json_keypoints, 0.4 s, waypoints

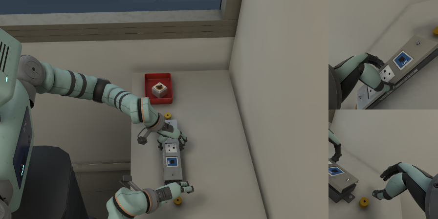R 532 -74 92, 39 38 -84, 89 7 44, 40, tips 12 13 104, 17 65 105, 4 65 105. L 526 117 48, -2 -2 -100, -100 1 2, 53, tips 12 -7 104, 18 -72 105, 3 -73 105. Base. Camera 445 -576 1011, 6 67 -74, 100 -8 1
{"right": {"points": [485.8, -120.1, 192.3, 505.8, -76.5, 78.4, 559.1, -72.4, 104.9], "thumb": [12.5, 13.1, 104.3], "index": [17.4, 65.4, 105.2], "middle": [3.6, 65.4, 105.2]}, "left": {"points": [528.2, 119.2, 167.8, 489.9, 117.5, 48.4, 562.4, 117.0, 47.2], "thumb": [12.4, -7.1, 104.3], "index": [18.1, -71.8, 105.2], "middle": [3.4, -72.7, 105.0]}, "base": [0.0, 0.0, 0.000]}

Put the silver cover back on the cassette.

{"right": {"points": [485.5, -120.1, 192.4, 505.2, -76.5, 78.3, 559.0, -72.4, 105.1], "thumb": [12.6, 13.0, 104.2], "index": [17.4, 65.6, 105.2], "middle": [3.5, 65.8, 105.1]}, "left": {"points": [530.3, 119.4, 168.1, 499.3, 117.6, 48.6, 557.1, 117.2, 47.6], "thumb": [14.3, -30.9, 100.6], "index": [17.5, -55.7, 103.5], "middle": [3.5, -64.6, 104.1]}, "base": [-0.2, 0.1, 0.000]}
